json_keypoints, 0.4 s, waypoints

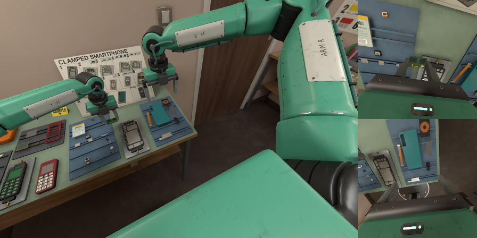R 566 -172 197, 0 -1 -100, -1 -100 1, 110. L 663 75 59, 0 0 -100, 3 -100 0, 47. Base. Camera 127 -35 554, 60 -29 -75, -44 -90 0
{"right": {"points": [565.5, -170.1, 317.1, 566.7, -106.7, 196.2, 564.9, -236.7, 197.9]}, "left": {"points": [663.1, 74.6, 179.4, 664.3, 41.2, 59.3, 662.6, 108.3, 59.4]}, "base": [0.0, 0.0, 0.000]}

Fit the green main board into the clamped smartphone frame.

{"right": {"points": [565.5, -170.5, 316.9, 566.6, -107.3, 196.0, 564.8, -237.2, 197.8]}, "left": {"points": [607.9, -1.0, 169.3, 607.7, -32.3, 49.4, 608.1, 29.7, 49.2]}}
